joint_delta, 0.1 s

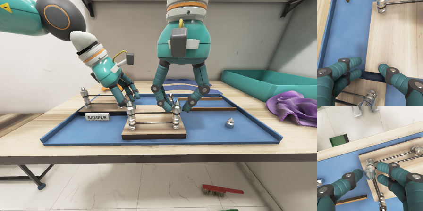R joints 104 47 -76 115 -91 86 -166, 404 -46 94, 1 0 -100, 22 97 0, 23, tips 0 -21 146, 12 19 146, -12 19 147. L joints 84 63 -69 112 -106 53 -109, 515 80 51, 25 -43 -87, -97 -7 -25, 27, tips 0 22 146, 12 -22 147, -12 -22 147. Torso joints 421. Base. Head -1 28. Camera 192 -1 202, 89 -1 -46, -1 -100 0

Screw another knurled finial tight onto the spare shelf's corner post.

R502500500501500501479501t500500500i500500500m500500500 L498499498499494499502504t500504501i500500500m500499500 B500500500 E500499
